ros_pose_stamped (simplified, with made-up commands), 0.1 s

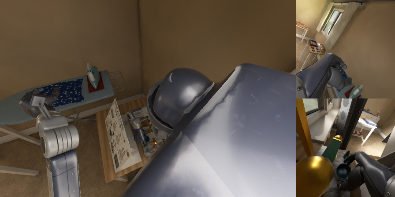R 229 -304 792, -26 -17 -95, -55 83 0, 64, tips 15 7 124, 24 85 126, 6 86 125, -10 40 66, -21 39 59. L 531 -127 1353, 62 -75 -23, -78 -61 -15, 19, tips 15 -23 125, 15 -71 126, 6 -43 75, -10 -41 66, -22 -39 59. Base. Head -60 52. Camera 71 -67 1666, 31 -53 -79, -87 -50 0
right_pose: {position: {x: 0.2294, y: -0.3043, z: 0.7917}, orientation: {x: 0.284, y: -0.945, z: 0.045, w: 0.153}}
right_gripper: {position: 0.0638}
right_thumb: {thumb_x: 0.0148, thumb_y: 0.0071, thumb_z: 0.1242}
right_index: {index_x: 0.0242, index_y: 0.0854, index_z: 0.1256}
right_middle: {middle_x: 0.0065, middle_y: 0.0863, middle_z: 0.1249}
right_ring: {ring_x: -0.0098, ring_y: 0.0403, ring_z: 0.0660}
right_little: {little_x: -0.0214, little_y: 0.0395, little_z: 0.0591}
left_pose: {position: {x: 0.5313, y: -0.1271, z: 1.3534}, orientation: {x: 0.682, y: -0.386, z: 0.581, w: 0.219}}
left_gripper: {position: 0.0193}
left_thumb: {thumb_x: 0.0152, thumb_y: -0.0231, thumb_z: 0.1245}
left_index: {index_x: 0.0150, index_y: -0.0713, index_z: 0.1257}
left_middle: {middle_x: 0.0060, middle_y: -0.0435, middle_z: 0.0745}
left_ring: {ring_x: -0.0097, ring_y: -0.0406, ring_z: 0.0656}
left_little: {little_x: -0.0217, little_y: -0.0393, little_z: 0.0595}
base: {forward: 0.0000, left: 0.0000, turn_left: 0.000}
head: {pan: -1.048, tilt: 0.907}

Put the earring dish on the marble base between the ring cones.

right_pose: {position: {x: 0.2299, y: -0.3043, z: 0.7969}, orientation: {x: 0.284, y: -0.945, z: 0.045, w: 0.153}}
right_gripper: {position: 0.0640}
right_thumb: {thumb_x: 0.0149, thumb_y: 0.0067, thumb_z: 0.1242}
right_index: {index_x: 0.0242, index_y: 0.0856, index_z: 0.1256}
right_ring: {ring_x: -0.0098, ring_y: 0.0402, ring_z: 0.0662}
right_little: {little_x: -0.0214, little_y: 0.0397, little_z: 0.0593}
left_pose: {position: {x: 0.5313, y: -0.1272, z: 1.3533}, orientation: {x: 0.682, y: -0.386, z: 0.581, w: 0.220}}
left_gripper: {position: 0.0195}
left_thumb: {thumb_x: 0.0153, thumb_y: -0.0225, thumb_z: 0.1242}
left_index: {index_x: 0.0148, index_y: -0.0710, index_z: 0.1257}
left_middle: {middle_x: 0.0059, middle_y: -0.0432, middle_z: 0.0740}
left_ring: {ring_x: -0.0097, ring_y: -0.0407, ring_z: 0.0651}
left_little: {little_x: -0.0213, little_y: -0.0392, little_z: 0.0588}
base: {forward: 0.0001, left: 0.0000, turn_left: 0.000}
